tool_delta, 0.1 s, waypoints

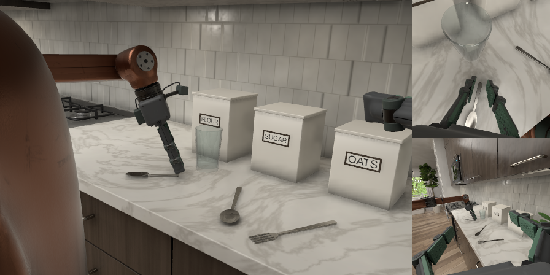R 217 39 356, -32 7 94, 92 -21 33, 138. L -63 315 905, 37 93 5, 12 0 -99, 30. Camera 352, 1 26 96, 100 -4 0

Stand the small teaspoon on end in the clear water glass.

R500500500 L494500514500500500491
